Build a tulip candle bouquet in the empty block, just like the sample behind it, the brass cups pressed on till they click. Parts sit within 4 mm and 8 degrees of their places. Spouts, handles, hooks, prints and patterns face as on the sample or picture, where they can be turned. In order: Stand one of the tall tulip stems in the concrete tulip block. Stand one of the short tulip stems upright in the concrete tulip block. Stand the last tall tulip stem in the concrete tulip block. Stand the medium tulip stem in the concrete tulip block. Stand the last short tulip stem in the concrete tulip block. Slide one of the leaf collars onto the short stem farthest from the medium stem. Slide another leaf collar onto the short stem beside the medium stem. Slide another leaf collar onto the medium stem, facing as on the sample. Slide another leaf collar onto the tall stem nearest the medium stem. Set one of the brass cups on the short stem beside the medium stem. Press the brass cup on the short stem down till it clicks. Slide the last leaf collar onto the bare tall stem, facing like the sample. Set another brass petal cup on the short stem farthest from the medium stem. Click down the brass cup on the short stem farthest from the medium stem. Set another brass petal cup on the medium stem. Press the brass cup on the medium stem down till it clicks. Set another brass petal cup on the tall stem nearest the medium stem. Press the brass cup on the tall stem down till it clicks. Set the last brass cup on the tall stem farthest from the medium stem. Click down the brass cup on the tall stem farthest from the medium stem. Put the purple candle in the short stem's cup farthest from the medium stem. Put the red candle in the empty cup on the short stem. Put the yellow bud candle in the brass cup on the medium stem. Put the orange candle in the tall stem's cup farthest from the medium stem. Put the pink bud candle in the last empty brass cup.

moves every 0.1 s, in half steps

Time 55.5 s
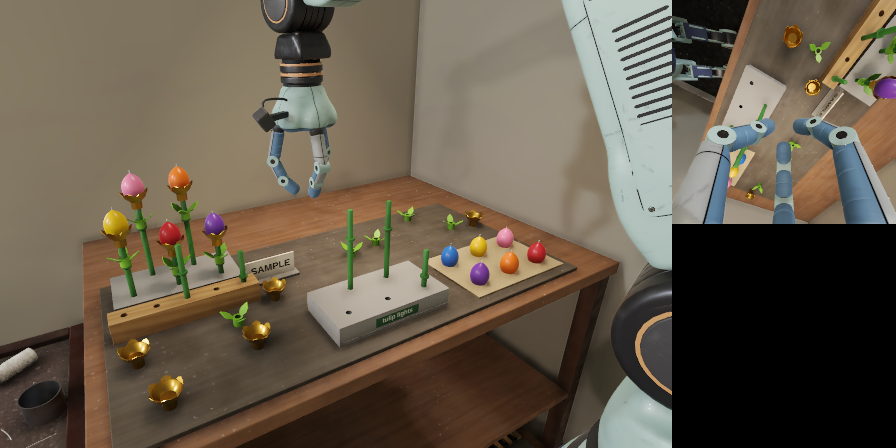C524 R486558405500600500451500587025t500480646i518510647m482510646e548474346

R393506491
R395510490501502502500
R396514491
R396514491
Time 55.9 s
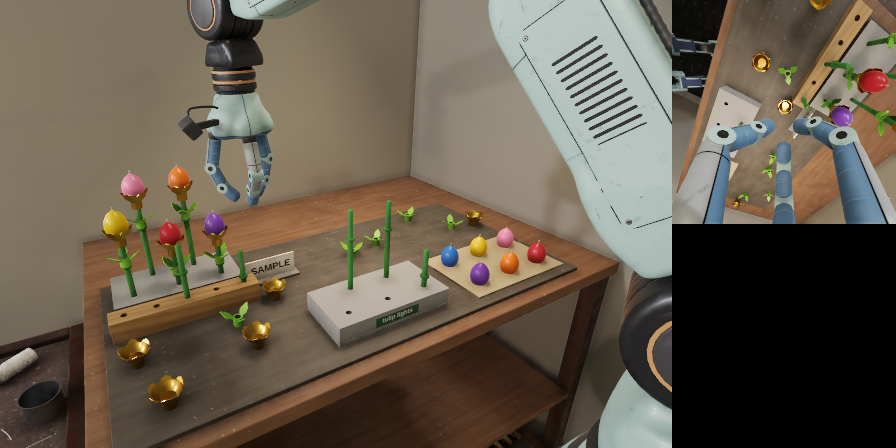C524 R463560403500600500452500588025t500480646i517510647m482510646e534483352

R394516492
R396520491
R401528493
R420540494
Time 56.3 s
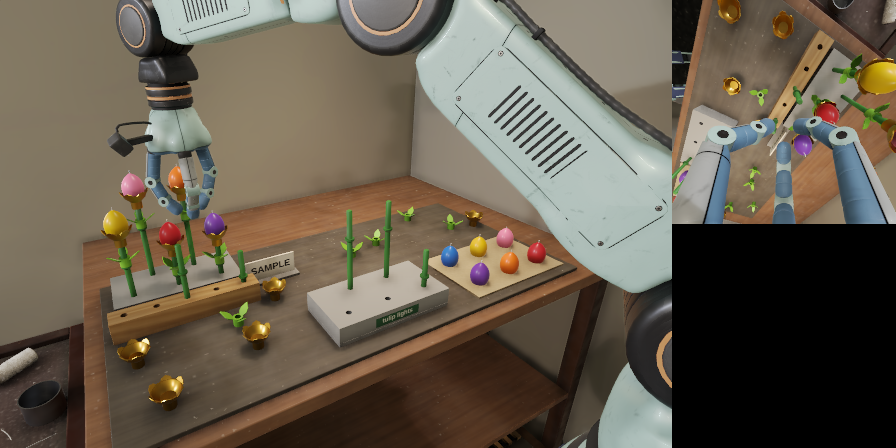C524 R441565402500600500452500588025t500480646i517510647m482510646e518497357

R444550496
R472546499
R490536498
R500520500
